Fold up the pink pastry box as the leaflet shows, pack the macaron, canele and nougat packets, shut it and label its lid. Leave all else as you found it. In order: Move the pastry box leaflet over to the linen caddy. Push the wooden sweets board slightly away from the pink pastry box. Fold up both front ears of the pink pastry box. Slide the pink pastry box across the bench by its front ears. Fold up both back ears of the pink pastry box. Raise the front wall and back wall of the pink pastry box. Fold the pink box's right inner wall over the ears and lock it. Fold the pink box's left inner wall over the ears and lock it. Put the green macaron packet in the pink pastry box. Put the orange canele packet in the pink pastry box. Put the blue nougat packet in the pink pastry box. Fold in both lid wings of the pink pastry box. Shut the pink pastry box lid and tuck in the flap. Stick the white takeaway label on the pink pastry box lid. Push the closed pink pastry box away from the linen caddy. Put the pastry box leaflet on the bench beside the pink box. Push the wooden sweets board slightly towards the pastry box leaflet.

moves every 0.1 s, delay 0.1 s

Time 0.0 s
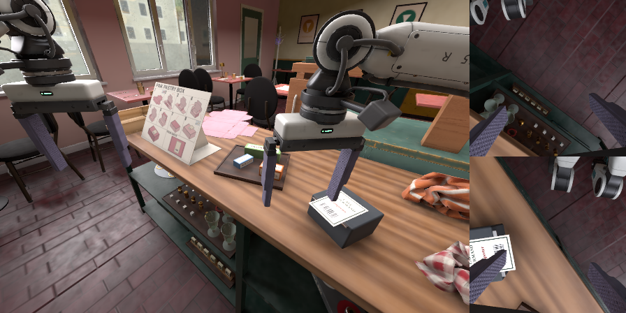C531 R534566320500600500401500490128e602509291 L423556337500600500401500490128e394502268 E494531

hold
R500498500 L500498500
R500493500e500493500 L500493500e500493500
R500485500e500485500 L500485500e500484500
R500479500e500479500 L500479500e500479500
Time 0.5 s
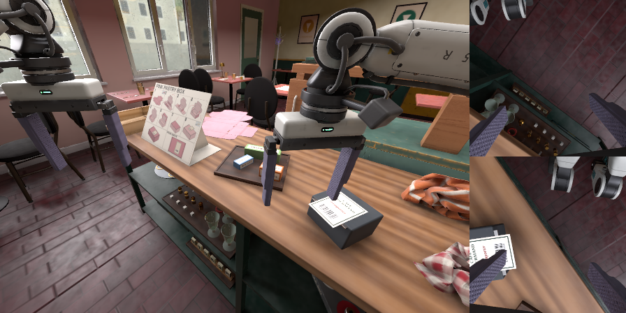C531 R534565320500600500401500490128e602510291 L422555337500600500401500490128e394503268 E494531

R500475500e499477500 L500475500e501478500
R500475500e499478500 L500475500e501478500
R500477500e500479500 L500477500e501479500
R500481500e500480500 L500481500e500480500
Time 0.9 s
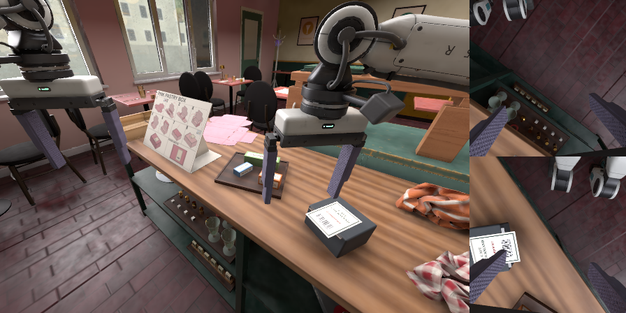C531 R534564320500600500401500490128e602510291 L422554337500600500401500490128e395502268 E494531

R500480500e500480500 L500480500e500480500
R500480500e500480500 L500480500e500480500
R500481500e500480500 L500481500e500480500
R500482500e500481500 L500482500e499481500
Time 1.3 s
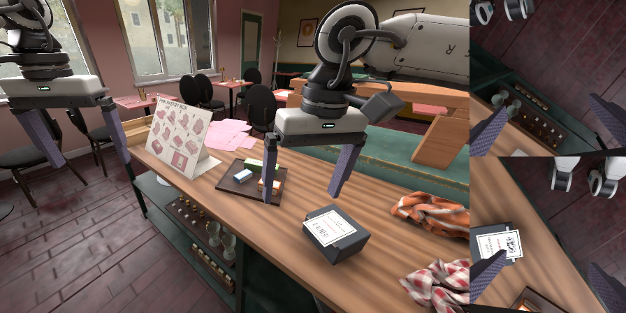C531 R534564320500600500401500490128e602510291 L422554337500600500401500490128e395502268 E494531

R500481500e500480500 L500480500e500481500
R500481500e500481500 L500480500e500481500
R500484500e501482500 L500484500e499482500
R500491500e501487501 L500492500e498486500
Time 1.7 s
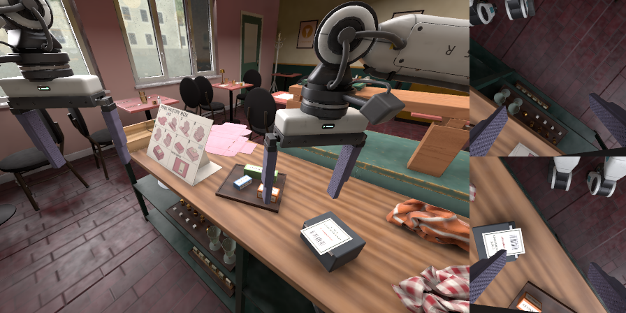C531 R534564320500600500401500490128e602510291 L423554337500600500401500490128e395502268 E494531

hold
hold
hold
hold
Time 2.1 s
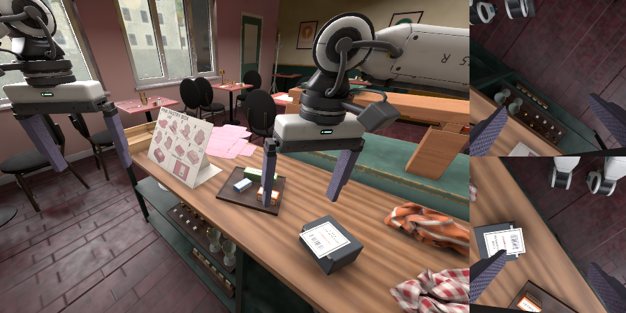C531 R534566320500600500401500490128e602509291 L422556337500600500401500490128e394502268 E494531

hold
L501499501
L504500502501499498500
L511502505502498495500
L519504509503496492500
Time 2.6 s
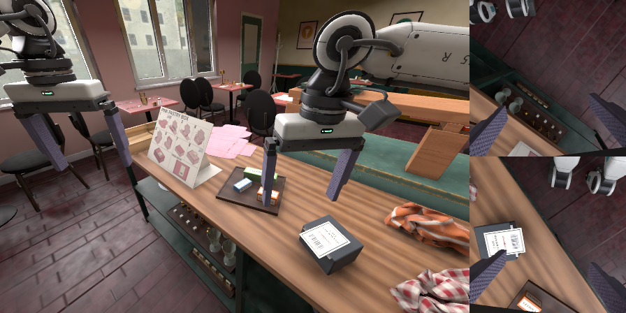C531 R534566320500600500401500490128e602509291 L424556337502600501401502489128e394502268 E494531

L528504513504494488500e499503502
L535503517505492484500e499503501
L541500520505490480500e498505502
L547496522505487477500e497507502
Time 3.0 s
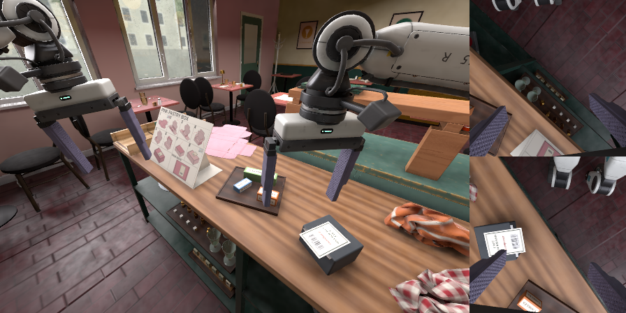C531 R534566320500600500401500490128e602509291 L435558342518598507404519481128e394503269 E494531

L551490525505485474500e496508502
L552483528503482470500e496509502
L550475531501479467500e495510502
L546468534499477464500e495511502
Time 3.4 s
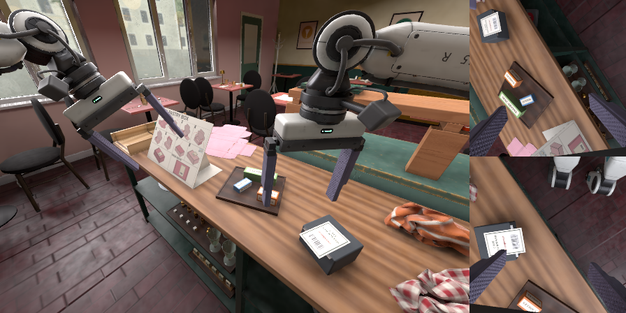C531 R534566320500600500401500490128e602509291 L456554353550584520424554463128e393507271 E494531

L538462536497475462500e494512502
L527458539494473461500e494513502
L515455542492472459500e494512502
L501457544489471458500e495512502
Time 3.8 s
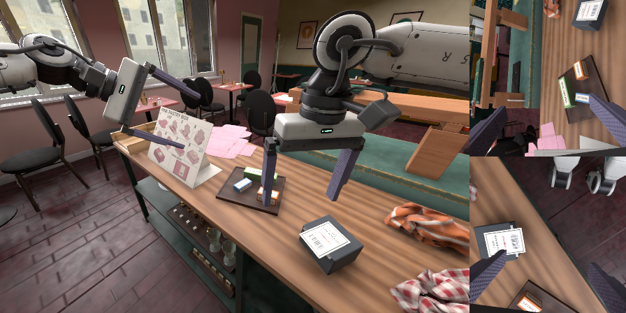C531 R534566320500600500401500490128e602509291 L473538369576550541481578441128e392511272 E494531

L487462545487471458500e495513502
L474469545486471459500
L463479543485472460500
L456489538485473462500
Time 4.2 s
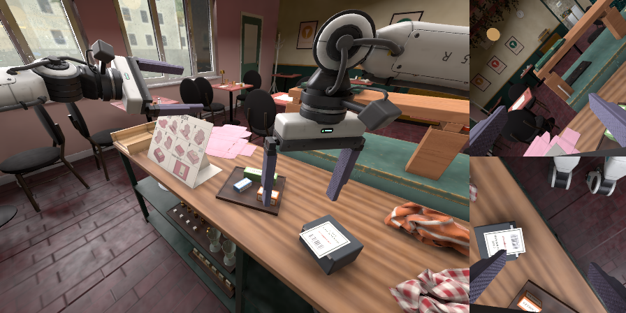C531 R534566320500600500401500490128e602509291 L467521391568510572560548436128e389518273 E494531

L451500533485474465500
L450508528485475467500
L451515522486476470500
L454521516487478474500e497510501
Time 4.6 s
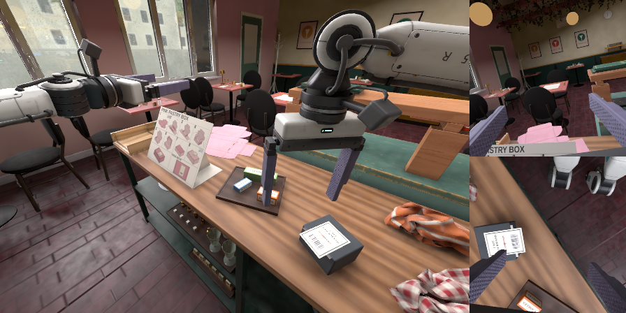C531 R534566320500600500401500490128e602509291 L446522404538501592592494462128e388521274 E494531

L458524510489481477500e497511502
L464524506490484481500e498508501
L471521503492486485500e499505500
L478517501494489489500
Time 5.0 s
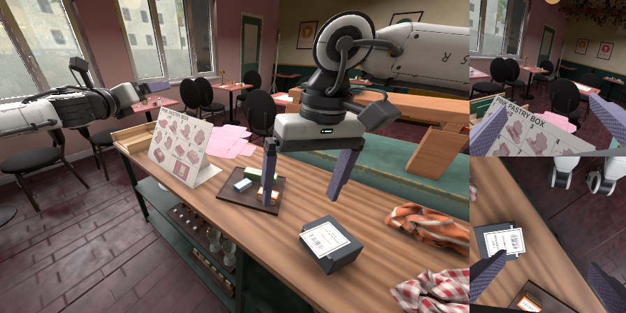C531 R534566320500600500401500490128e602509291 L430531408516508598592462488128e387524274 E494531

L486512500496493493500
L492507500497496496500
hold
hold
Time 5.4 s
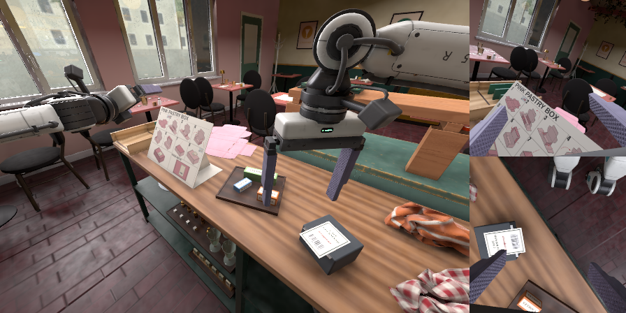C531 R534566320500600500401500490128e602509291 L423536408505513599587450502128e387525274 E494531

hold
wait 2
R498501499500501501500
R494501498499504503500
R487502497498507507500e502500499
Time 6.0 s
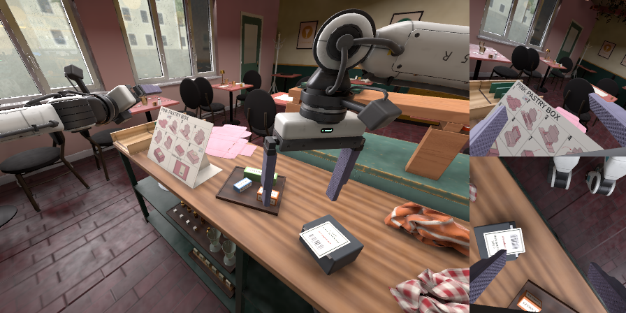C531 R534566320500600500400500490128e602509291 L423536408505514599587450503128e387525274 E494531

R480502495496511510500e504500498
R474501493495515513500e505501497
R469499492493519516500e507502496
R464495492490523519500e508503496
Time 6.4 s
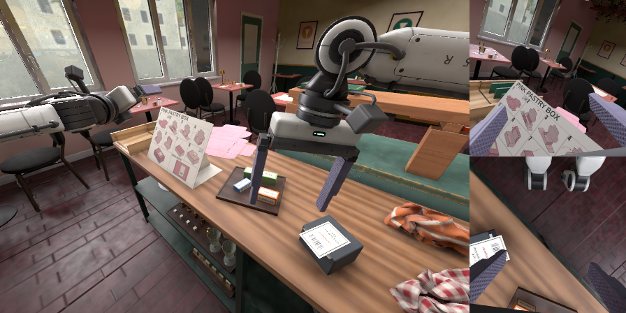C531 R526567318485599496401485507128e604510290 L423537408505514599587450503128e387525274 E494531

R459490493486527521500e508504496
R456485495483530523500e509505495
R456478498480533524500e510505494
R457471503475535526500e511506494
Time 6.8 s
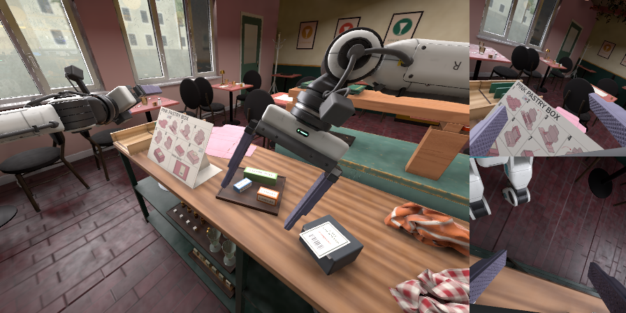C531 R506562315449585490426462555128e608511288 L423537408505514599587450503128e387525274 E494531

R460464511471537527500e512506493
R466459519467538528500e511506493
R474456527464538528500e512506492
R484454536462538529500e512507492
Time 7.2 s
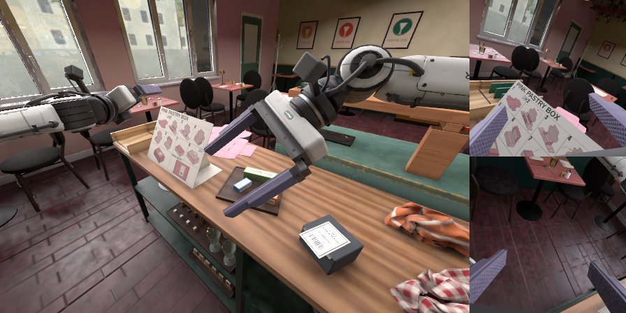C531 R491548319419558495476474594128e611513286 L423537408505514599587450503128e387525274 E494531

R495456544460537530500e512508492
R506461550459535531500
R517467554460533531500
R526475554461531531500
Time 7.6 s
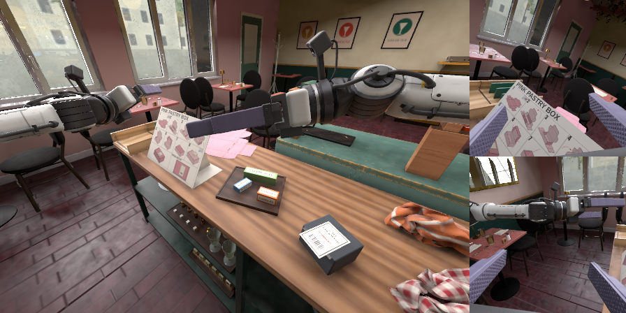C531 R488529338405522522529535589128e615515283 L423537408505514599587450503128e387525274 E494531

R534482553464530530500
R539491550467528529500
R542497545470525528500e507505494
R543504539474523526500
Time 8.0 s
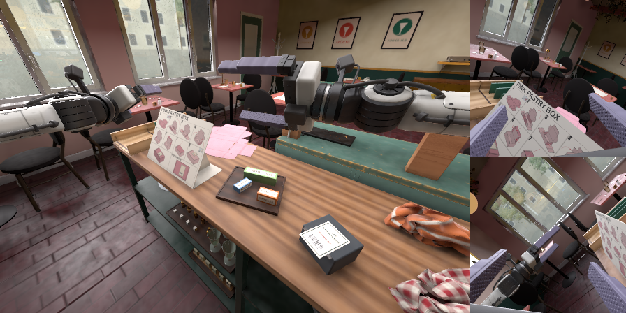C531 R502521361418502557529587539128e619518279 L423536408505514599587450503128e387525274 E494531

R541506532478521523500
R537509525482518519500e504502496
R531509519486514516500e503500496
R524508513490511512500
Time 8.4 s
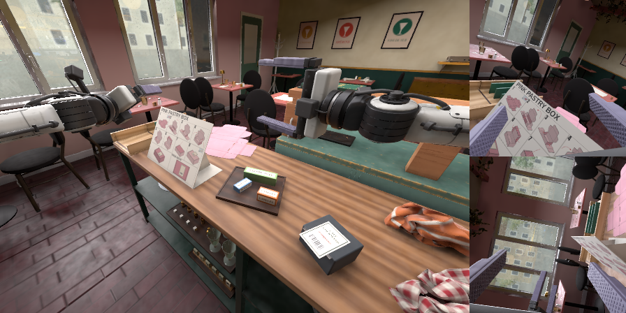C531 R520524375439501579501600500128e622520277 L423537408505514599587450503128e387525274 E494531

R516506508493508508500
R508503504496504504500
hold
hold
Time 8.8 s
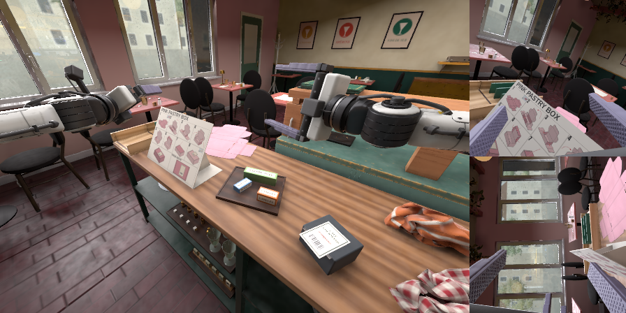C531 R527527379448502586487599489128e622521276 L423537408505514599587450503128e387525274 E494531

hold
R508510492493507505460 L506505490490496493460
R517522484486513510460 L512510479479492486460
R522526479483516511460 L516511472475491484460
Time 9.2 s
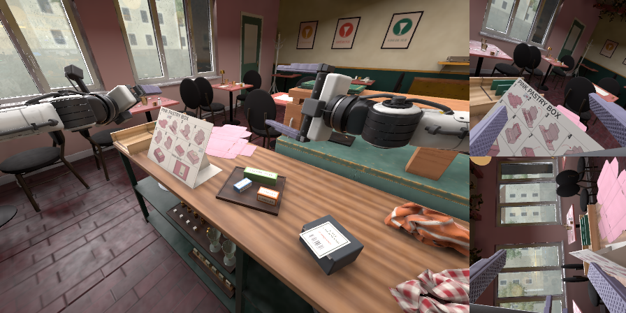C531 R529528378452505588483598486128e623520275 L424538407503519598584447508128e388522273 E494531

R521527480482516511460 L516514472475491484500
R519527480482516511460 L516516473474491484500
R520527479482516512460e500494496 L517514473474491483460
R520527479482516512460e500493497 L519512471475491483460
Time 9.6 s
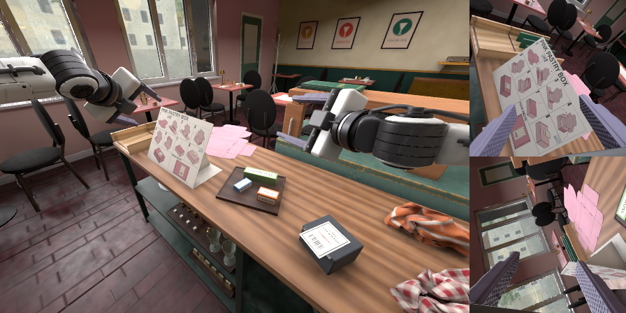C531 R538540369471522593461586468088e625520273 L431543395499553585567437540088e393511273 E494531

R520528479482516511460e500495498 L519511470475491484461
R519528478482516511460e501497498 L518511471475491484500
R519527477482516512469e501498497 L519511470475491483500
R519527477482516512500e501499497 L520510470475491483500
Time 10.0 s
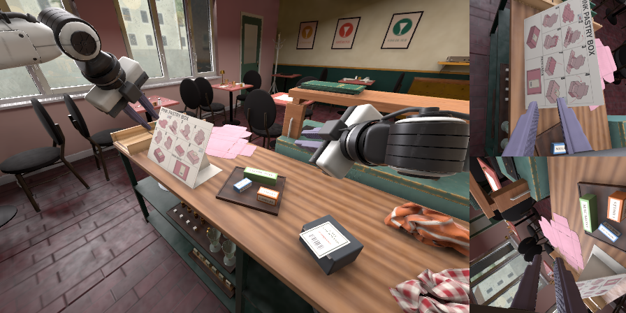C531 R547552359488543590438567459010e625518271 L438548382506580559544445571030e400508277 E494531

R518527477483516511500e502500497 L520509470475491484500
R518527477483516511500e503502497 L520508470475491484500
R518527476482516512500e505505495 L520507470475491484500
R518527476482516512500e506506493 L520506470475491484500
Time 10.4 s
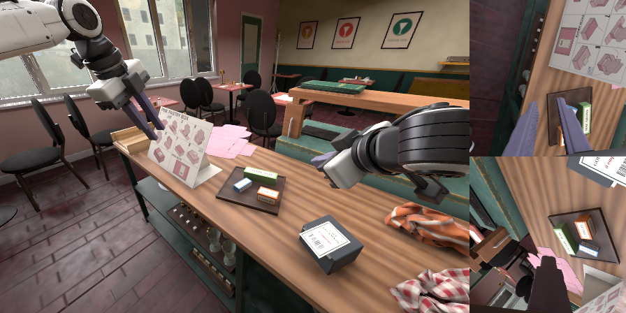C531 R555564349499563577418544463000e626519270 L447551369522593528521468592030e407509282 E494531

R517527476482515511500e507507492 L520506470475491484500
R517526475482515511500 L520505471475491484500
R517526475482516512500 L520504471475491483500
R516526475482516512500 L520504471475491483500
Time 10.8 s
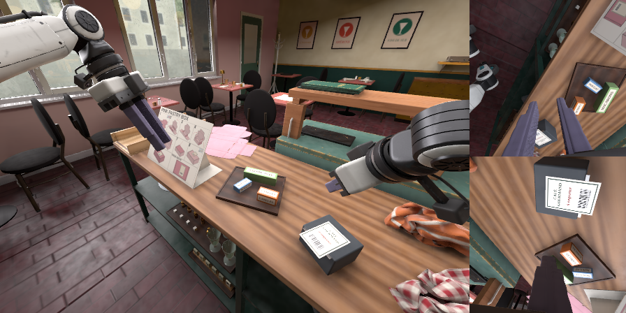C531 R562575338501582557405519475000e629522266 L456554356543590497504501600030e412514287 E494531

R514523476483515511500 L520502472475491484500
R508514485490509506500 L520501472475492484500
R503505495 L519501474477492485500
R500501500499500500500 L510501485486495490500
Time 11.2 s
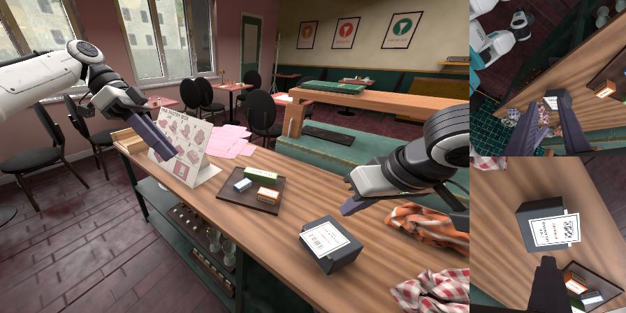C531 R568585329498592538400500493000e632528262 L465555344566571474495539592030e408524289 E494531

L503500495
L501500499499500500500
L501500500
R500499500
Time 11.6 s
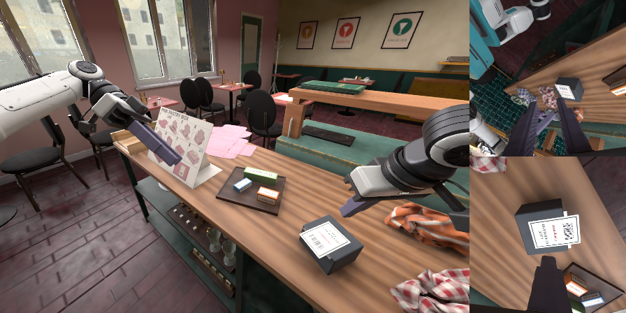C531 R568585329497593537400500493000e632528262 L468555340573561468495551586030e405528288 E494531

hold
B500500505
B500500514
B500500525
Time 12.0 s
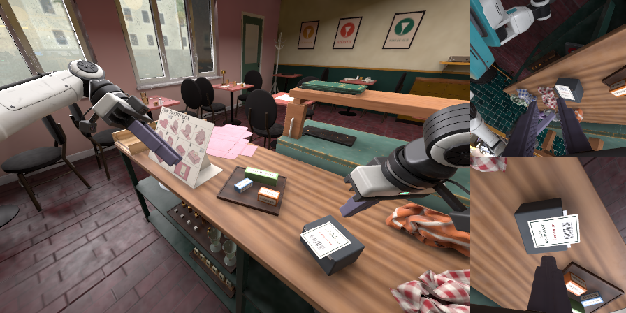C531 R568585329497593537400500493000e632528261 L468555340572561468495551586030e406528289 E494531

L498500500 B500500535
R499500501 B500500544
B500500553
R499500500 L499500500 B500500560
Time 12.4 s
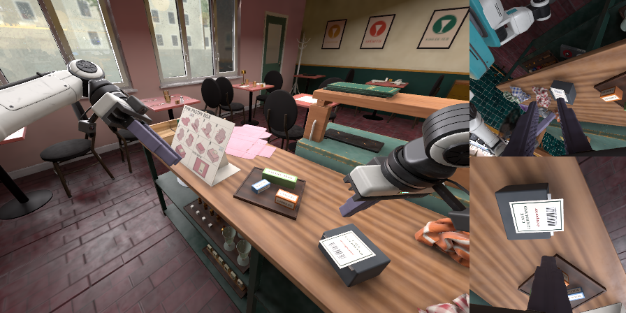C531 R568585329497593537400500493000e633528259 L468555340572561468495551586030e407528290 E494531

B500500566
R499500500 B500500571
B500500575
B500500578
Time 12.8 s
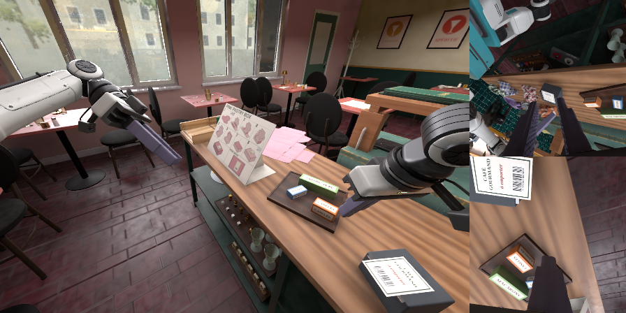C531 R568585329498593537400500493000e632527262 L467555340572561468495551586030e405528288 E494531

B500500579
B500500579
L500500499 B500500577
B500500575
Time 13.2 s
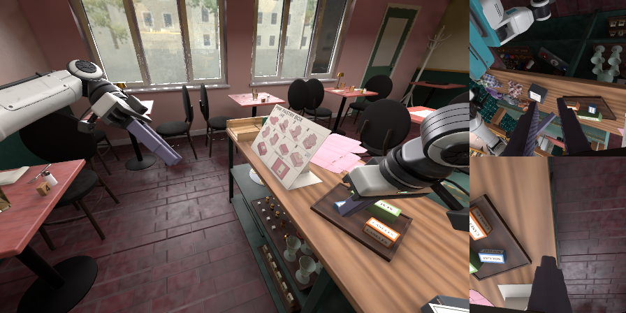C531 R568585329498593537400500493000e633527258 L467555340573561468495551586030e407528291 E494531

B500500570
L500500500 B500500565
L500500500500500500500 B500500558
B500500550
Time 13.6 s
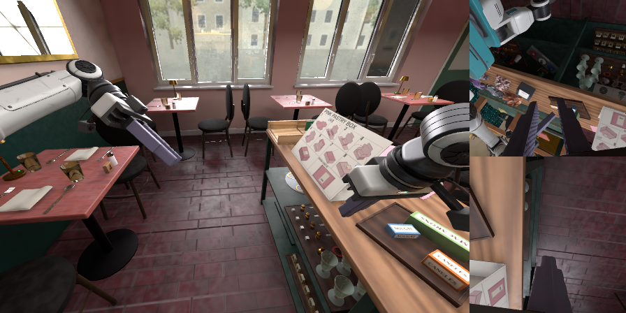C531 R568585329498593537400500493000e633527259 L467555340573561468495551586030e407528290 E494531

L501500500 B500500542
R501500499 B500500533
B500500523
L501500500 B500500512
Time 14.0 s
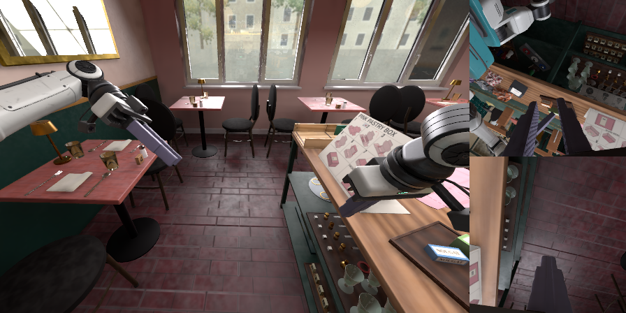C531 R568585329498593537400501493000e632527262 L467555340573561469495551586030e405528288 E494531

R501500500 L502500500 B501500503
Le502495501 B505500500
B512500500
R500500501 B519500500
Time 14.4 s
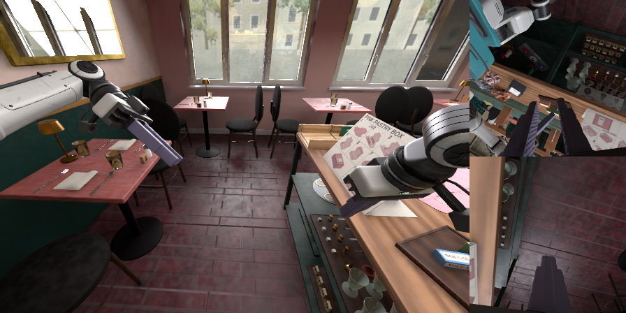C531 R568585329498593537400500493000e632528262 L468555340572561468495551586030e405527288 E494531

B526500500
B532500500
B538500500
B543500500
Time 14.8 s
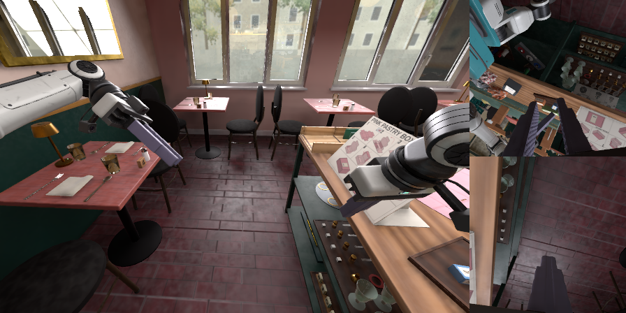C531 R568585329498593537400500493000e632528260 L468555340573561469495551586030e405527286 E494531

B549500500
B554500500
B558500500
B561500500
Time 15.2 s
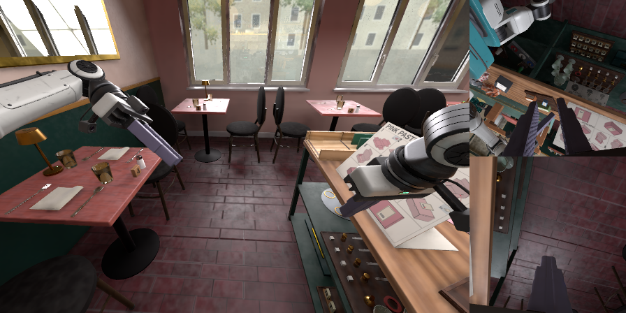C531 R568585329498593537400500493000e632528259 L468555340573561469495551586030e405527285 E494531

B564500500
B567500500
B570500500
B571500500
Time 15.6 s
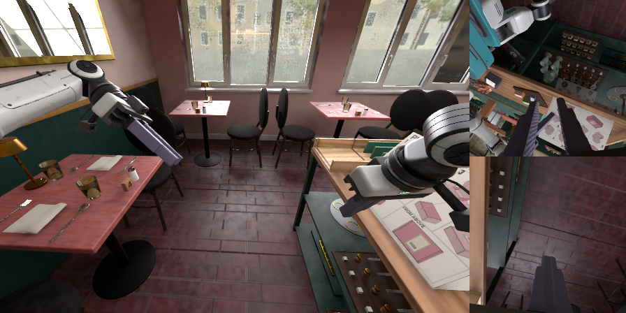C531 R568585329498593537400500493000e633528258 L468555340573561469495551586030e406527284 E494531

B572500499
B572500499
B572500500
B571500500
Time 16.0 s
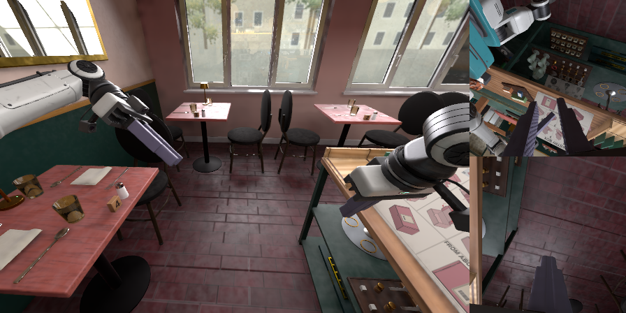C531 R568585329498593537400500493000e633528258 L468555340573561468495551586030e406527284 E494531

B569500500
L500500500 B566500500
B563500500
B560500500
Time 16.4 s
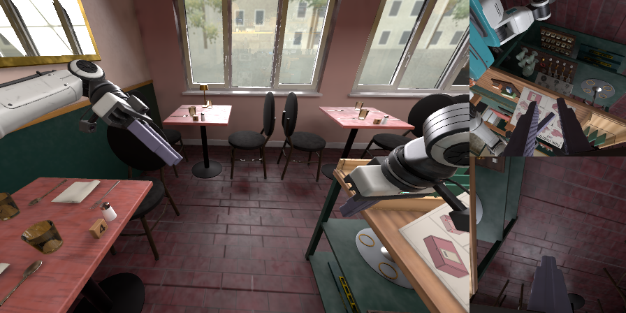C531 R568585329498593537400500493000e633528258 L468555340573561468495551586030e406527285 E494531

B557500500
B553500500
B547500500
B542500500
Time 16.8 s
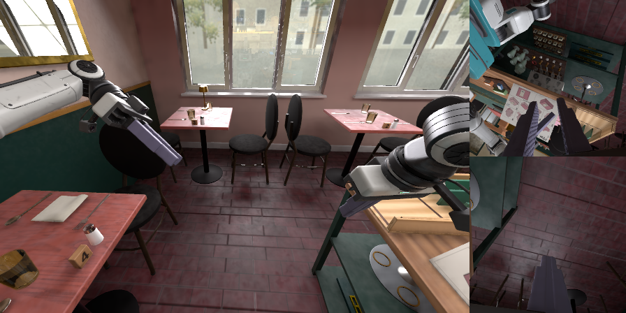C531 R568585328498593537400500493000e632528259 L468555340573561468495551586030e406527285 E494531

B536500500
B530500500
B524500500
B517500500
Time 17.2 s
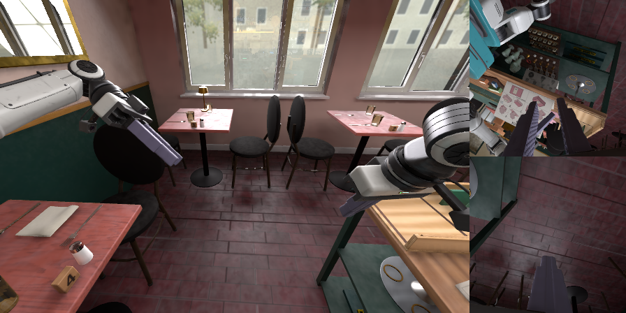C531 R568585329498593537400500493000e632528260 L468555340573561468495551586030e406527287 E494531

B510500500
B504500500
B501500497
B501500491
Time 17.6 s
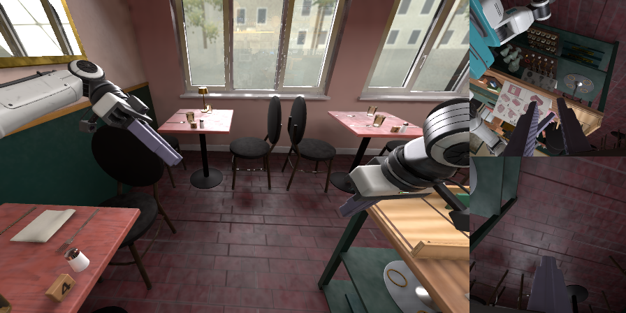C531 R568585329498593537400500493000e632528262 L468555340573561468495551586030e405527288 E494531

B503500484
B505500478
B506500472
R501500500 B507500467
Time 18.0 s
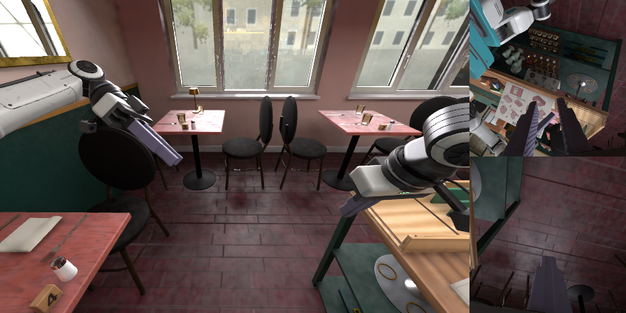C531 R568585329498593537400500493000e632528263 L468555340573561468495551586030e405527287 E494531

L501500500 B507500461
B508499455
B510499449
R501500500500501500500 B511499444
